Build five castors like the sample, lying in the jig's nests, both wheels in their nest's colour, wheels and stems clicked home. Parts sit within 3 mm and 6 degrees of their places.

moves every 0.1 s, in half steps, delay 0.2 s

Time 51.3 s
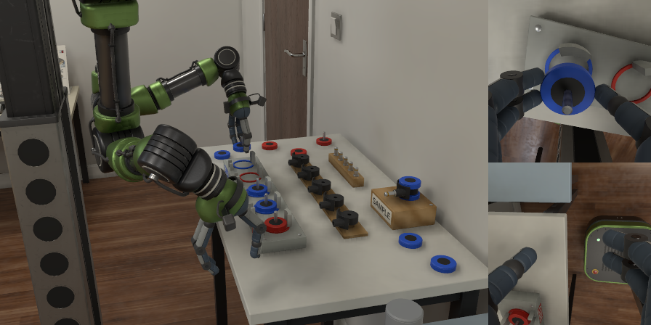C523 R491634464513599504405513472062t500460646i512539647m488539647e430605531 L495643628506600502533500406047t500532646i512469647m488467647e406607617

L498514500t500497499i500503499m500501500
L498532500t500496499i500504499m500502500
L500546500
L502550500t500496499i500505499m500503500
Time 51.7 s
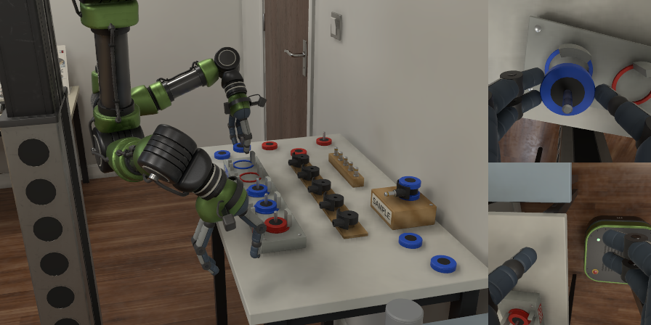C523 R491634464513599504405513472062t500460646i512539647m488539647e430605531 L495644628506600502533500406047t500532646i512468647m488467646e406607617

L502544500
L500534500
L500520500i500504499m500502500
hold
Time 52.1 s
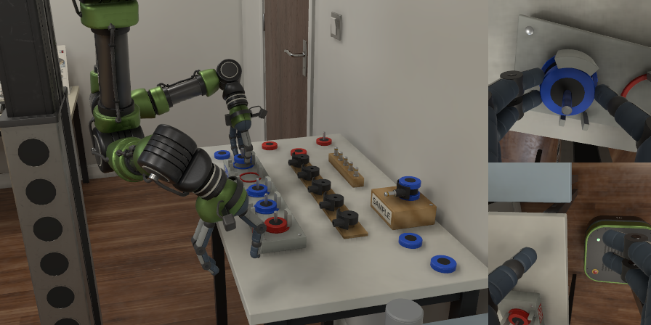C523 R491634464513599504405513472062t500460646i512539647m488539647e430605531 L496653628506600502533500406046t500531645i512469647m488467646e405607616

Lt500497500
hold
hold
L498498500t500498500i500503500m500501500
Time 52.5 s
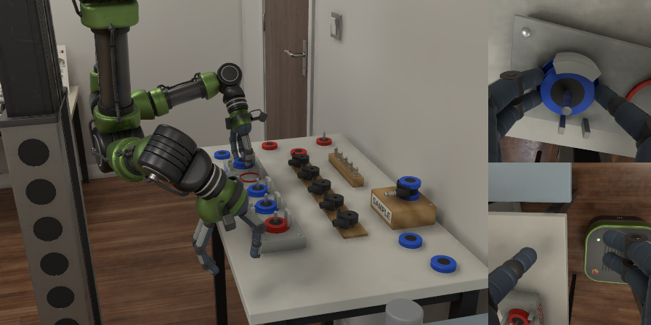C523 R491634464513599504405513472062t500460646i512539647m488539647e430605531 L496654628506600502533500406047t500532645i512469647m488467646e405607616

L498496500t500499500i500501500m500501500
L498494500t500501500i500499500m500499500
L498490500t500502500i500497500m500497500
L498476500t500504500i500496500m500495500
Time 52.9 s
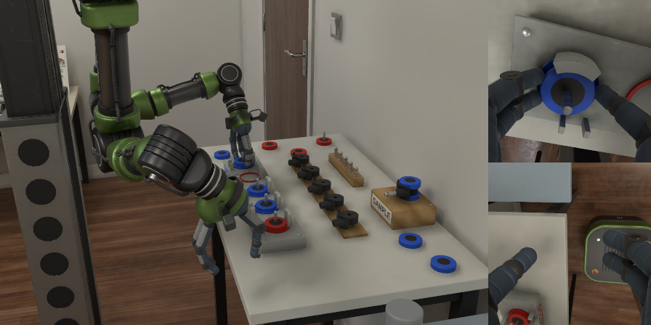C523 R491634464513599504405513472062t500460646i512539647m488539647e430605531 L496654628506600502533500406047t500532646i512468647m488467646e405607616

L502458504500498500500t500507500i500493500m500493500
L521444520500494500500t500508500i500493500
L543442539498488500500
L571454566498480502500
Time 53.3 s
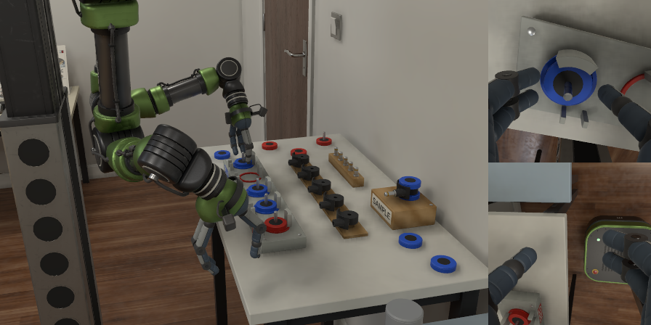C523 R491634464513599504405513472062t500460646i512539647m488539647e430605531 L496649629506600502534500406058t500537646i512463647m488462646e406607616

L592468585498472502500
L607484597498466502500
L610492603498460502500
L610496603498456502500
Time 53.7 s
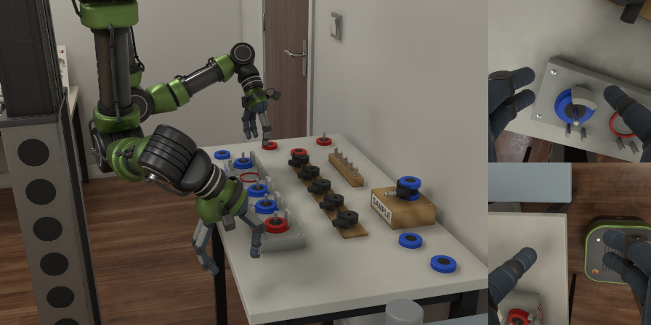C523 R491634464513599504405514472062t500460646i512539647m488539647e430605531 L509642640504600502546499411065t500542646i512460647m488460646e419608621

L610498603498452502500
L610498601498452502500
L610498601500452500500
L610500601500456500500
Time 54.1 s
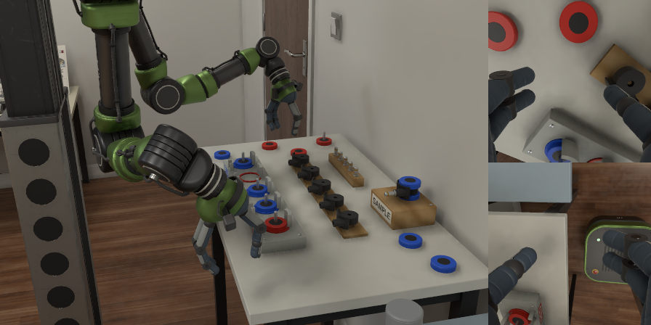C523 R491634464513599504405514472062t500460646i512539647m488539647e430605531 L530641659502600500569499427065t500542646i512460647m488460646e439604632

L610504601500460500500
L607514597500466500500
L598526590500470500500
L571536566502478500500
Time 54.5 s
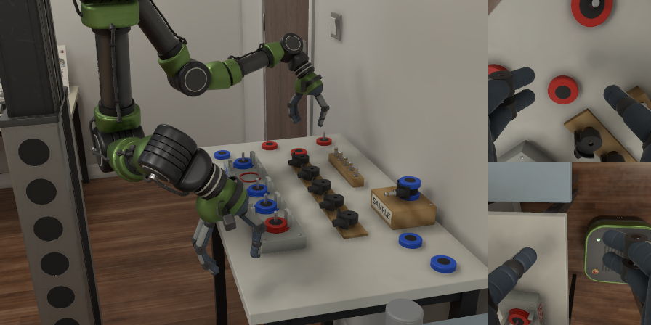C523 R491634464513599504405514472062t500460646i512539647m488539647e430605531 L550642677500600499585500448065t500542646i512460647m488460646e458595643

L541540539502486500500
L516530514
L504514503
R498500498
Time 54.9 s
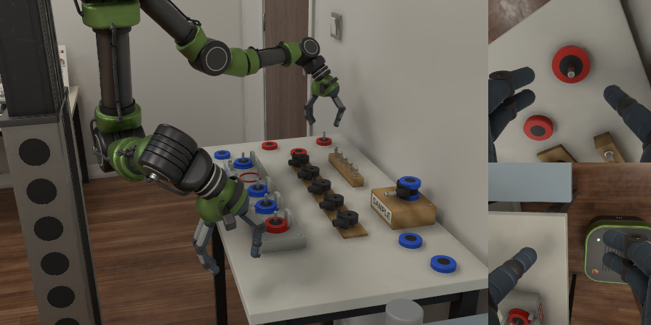C523 R491634464513599504405513472062t500460646i512539647m488539647e430605531 L563648688499600499591501459065t500542646i512460647m488460646e472583652

hold
hold
hold
hold
L499498496
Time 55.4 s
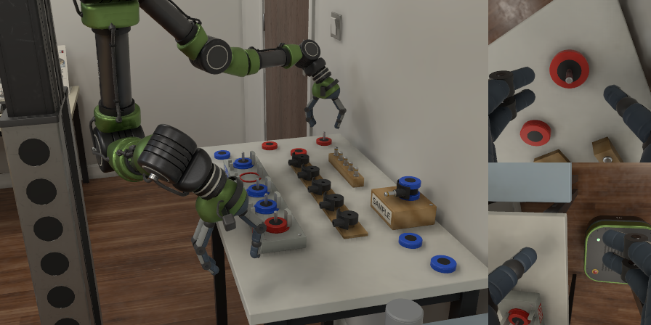C523 R491634464513599504405513472062t500460646i512539647m488539647e430605531 L563649689499600500591500460065t500542646i512460647m488460646e473582653

hold
hold
hold
L498514498500498498500
L498532498
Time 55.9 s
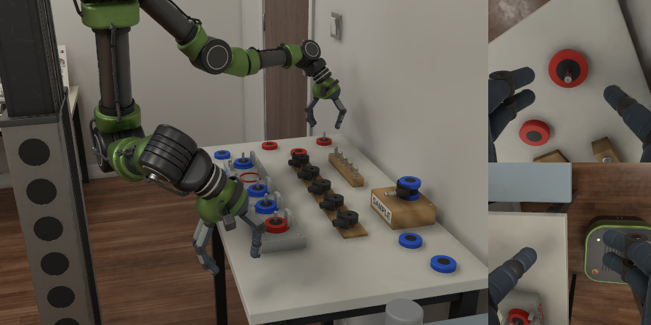C523 R491634464513599504405513472062t500460646i512539647m488539647e430605531 L563649688500600500591500460065t500542646i512460647m488460646e473582652

L498550498
L500556500
L498552500
L498542498
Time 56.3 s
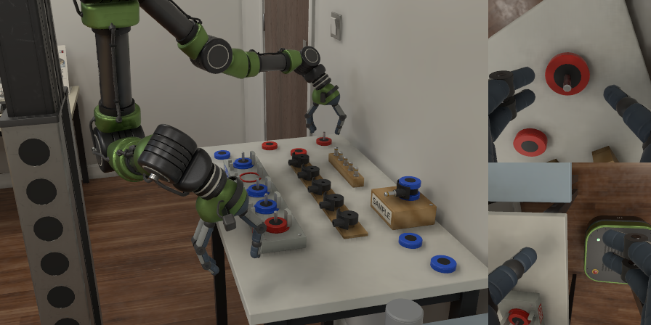C523 R491634464513599504405513472062t500460646i512539647m488539647e430605531 L563656688500600500592500460065t500542646i512460647m488460646e473582653

L498522498
hold
hold
hold
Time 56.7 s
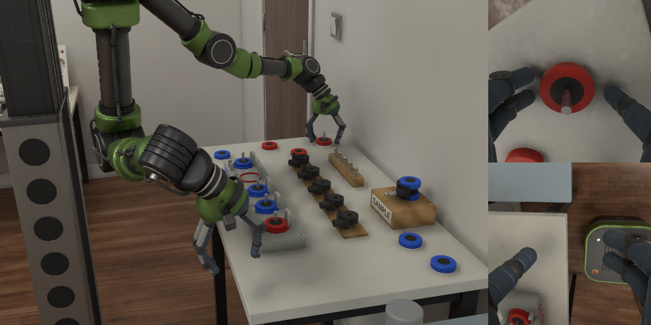C523 R491634464513599504405513472062t500460646i512539647m488539647e430605531 L563663688500600500592500460065t500542646i512460647m488460646e476579654

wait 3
L496496499
hold
hold
L498498500
hold
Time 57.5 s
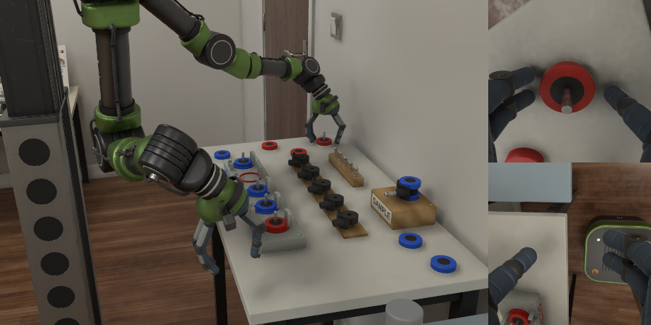C523 R491634464513599504405513472062t500460646i512539647m488539647e430605531 L563663688500600500592500460065t500542646i512460647m488460646e476579654

Lt500496500i500504500m500504500
Lt500495500i500505500m500505500
Li500505500m500505500
Lt500495500i500505500m500505500
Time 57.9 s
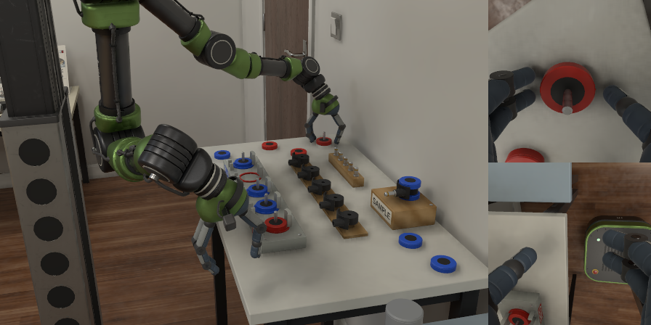C523 R491634464513599504405513472062t500460646i512539647m488539647e430605531 L563663688500600500592500460062t500540646i512461647m488461646e476579654

Lt500495500i500505500m500505500
Lt500498500i500501500m500501500
Lt500494499i500505500m500504500
Lt500498500i500502500m500501500
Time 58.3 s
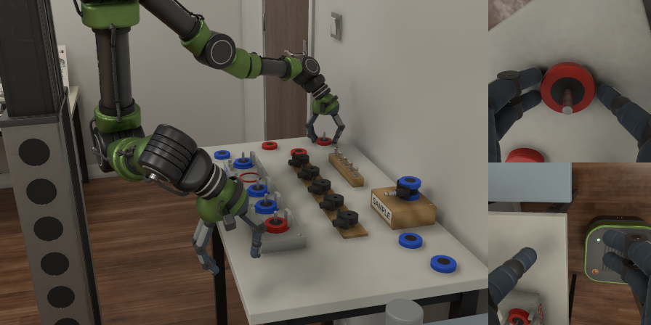C523 R491634464513599504405513472062t500460646i512539647m488539647e430605531 L563663688500600500592500460050t500534646i512467647m488467646e476579654

L498496498t500494498i500505499m500505499
L496480497500502500500t500500499i500501500m500502500
L493464491500504500500t500501500
L476450467500508500500t500500501
L454446439500514500500
L432452412500522500500
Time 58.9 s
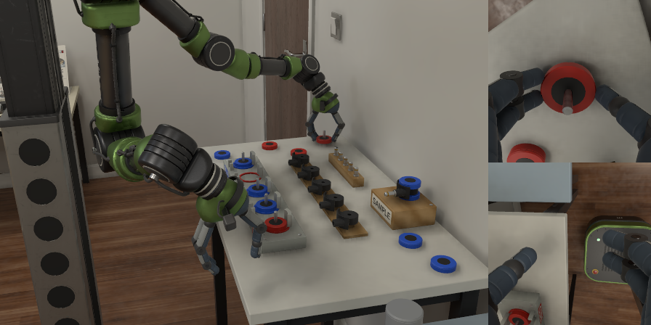C523 R491634464513599504405513472062t500460646i512539647m488539647e430605531 L563660688500600500591500459048t500533645i512468647m488468647e474581653

L420458395500528500500m500502500
L413468386500534500500
L413476384500540502500
L411482384500544502500
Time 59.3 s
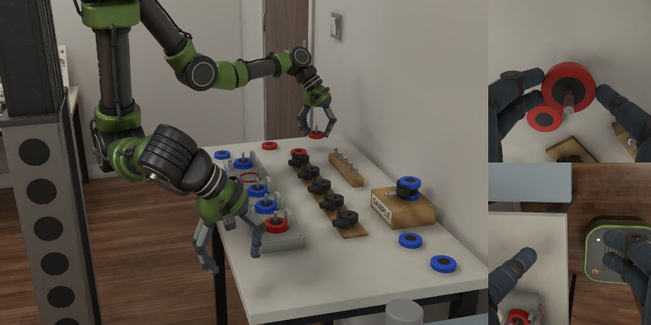C523 R491634464513599504405513472062t500460646i512539647m488539647e430605531 L553651675501600500586499449048t500533646i512469647m488468647e461594643

L412484382500548502500
L412486382498550500500t500498499
L412486382498550502500
L410488382498550502500
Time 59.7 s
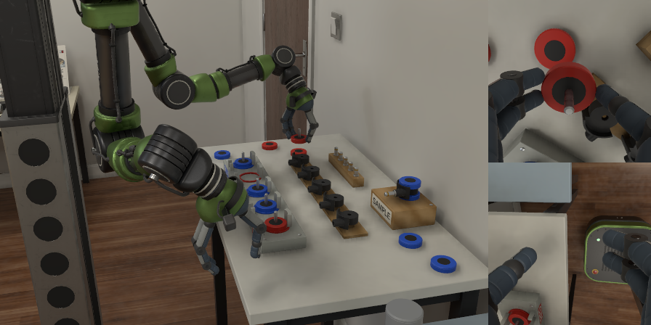C523 R491634464513599504405513472062t500460646i512539647m488539647e430605531 L537648654501600501570500429048t500533646i512469647m488469647e446602632

L410488382498548502500t500498500
L410488382498542500500t500498500
L412488382498538500500
L415490386498532500500m500503500
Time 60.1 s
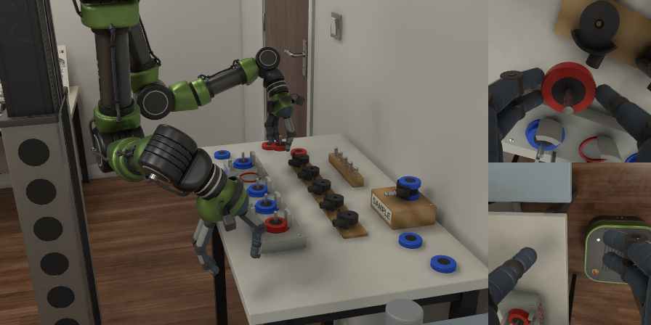C523 R491634464513599504405513472062t500460646i512539647m488539647e430605531 L521645633501600501545500411047t500533645i512469647m488469647e432606625

L420490393498528502500
L435492414498520502500i500501499m500503499
L452494438498514500500t500497499
L474496467
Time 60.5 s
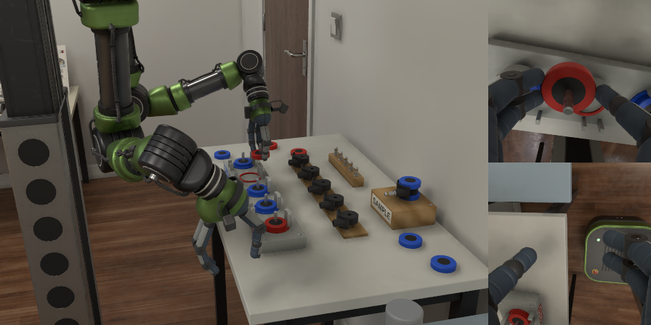C523 R491634464513599504405513472062t500460646i512539647m488539647e430605531 L506643613501600501526500403047t500533646i512469647m488469647e418608620

L488498485
Li500501500
Lt500498500
hold
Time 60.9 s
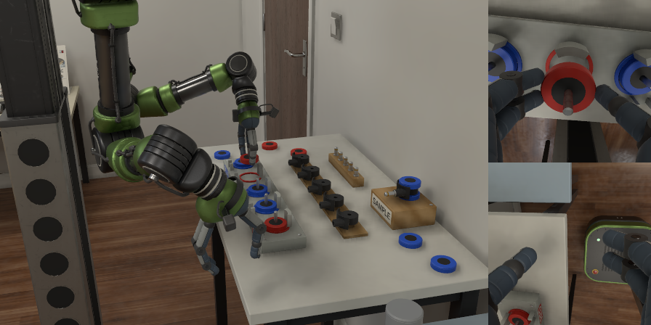C523 R491634464513599504405513472062t500460646i512539647m488539647e430605531 L500642605501600500520500402047t500532645i512469646m488469646e412607620

hold
hold
L498500502
Lm500503500
